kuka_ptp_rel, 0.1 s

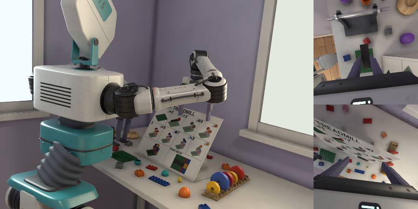R joints 106 50 -83 91 -79 108 -136, 474 -284 264, 0 0 -100, 0 -100 0, 128. L joints 102 16 -107 105 -86 85 -17, 400 69 90, 5 19 -98, 97 -24 0, 31. Torso joints 281. Base. Camera -829 -947 584, 82 54 -19, 57 -82 7

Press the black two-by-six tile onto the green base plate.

R: PTP_REL {A1 0.03, A2 -0.09, A3 0.00, A4 0.00, A5 0.01, A6 0.03, A7 0.09}
L: PTP_REL {A1 -0.86, A2 -2.16, A3 -0.05, A4 -0.78, A5 -0.37, A6 -0.33, A7 1.52}
L: GRIP(21.1)
